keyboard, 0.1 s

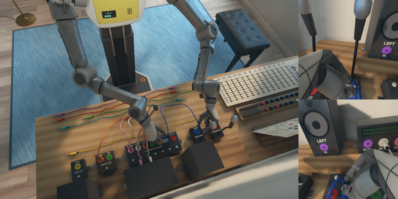R 124 969 280, 66 75 5, 8 0 -100, 2, tips 17 38 133, 18 65 136, 7 49 69, -11 46 62. L 328 970 339, -47 78 -41, -62 3 78, 5, tips 16 -35 134, 17 -65 135, 7 -48 71, -11 -45 64. Base. Camera 1074, 3 88 47, 100 -4 0

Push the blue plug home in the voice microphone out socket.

R> a8 r19 w8 k1 j4 z14 thumb -1 0 1 index 0 -1 1 middle 0 0 5 ring 0 -1 2 L> d1 r19 w12 i2 l3 z8 thumb 0 -1 1 index 0 2 0 middle 0 3 3
